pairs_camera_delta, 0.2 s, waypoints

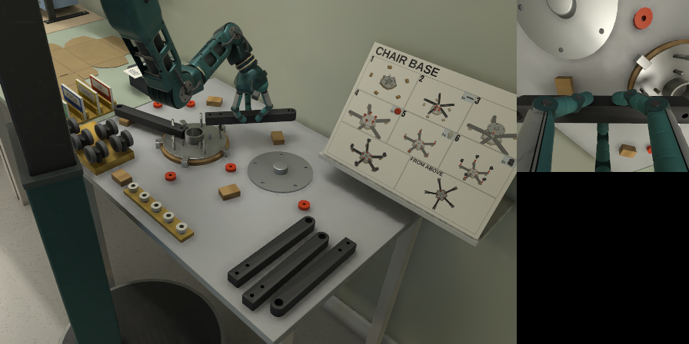R -25 -167 1444, -3 78 62, -93 -25 26, 38, tips 0 -25 150, 21 12 150, -29 17 152. Base. Camera 1640, 4 -79 -61

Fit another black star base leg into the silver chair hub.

position x=-1 y=+5 z=+5 rotation rx=+0.1 ry=+0.1 rz=+0.1 grip=-15 thumb thumb_x=+0 thumb_y=+5 thumb_z=-2 index index_x=-7 index_y=-3 index_z=-3 middle middle_x=+16 middle_y=-9 middle_z=-7 | base forward=+0 left=+0 turn_left=+0.0
